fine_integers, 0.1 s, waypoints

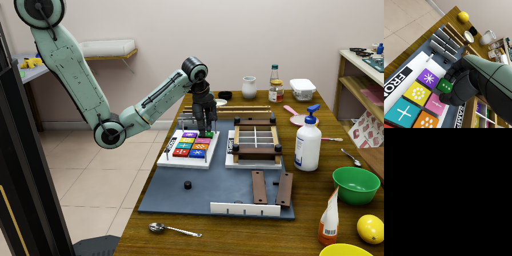R 521 100 52, 1 -26 -97, 39 89 -23, 44, tips 20 25 149, 31 88 150, 8 87 150, -14 49 80. Base. Camera 306 -961 577, 14 89 -43, 98 -19 -7
52139,10011,5183,6064,29936,-3877,4389,1961,2454,14911,3108,8779,15033,833,8728,14966,-1381,4890,7968,0,0,0

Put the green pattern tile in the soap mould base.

52047,9243,5139,6061,29928,-3888,4402,1941,2443,14911,3105,8763,15029,827,8665,14984,-1378,4889,7978,46,0,-1
